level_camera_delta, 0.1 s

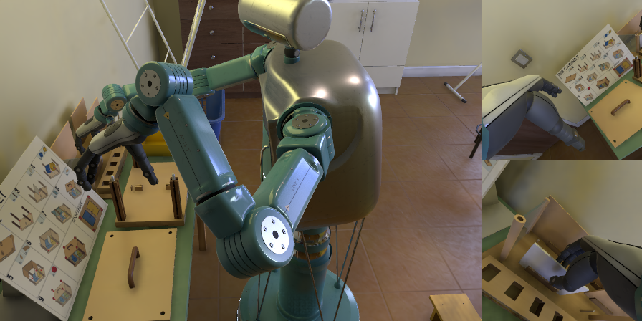R -506 764 1151, 0 100 0, -100 0 -4, 26, tips 15 26 125, 24 67 125, 6 67 126. L -224 457 597, 0 100 0, 100 0 3, 96, tips 15 12 123, 21 -106 124, 4 -106 125. Base. Camera 1597, 0 57 82, 100 1 0

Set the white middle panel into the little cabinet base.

R500520499500500500491t500506500i500495500m500495500 L500500500 B500500500
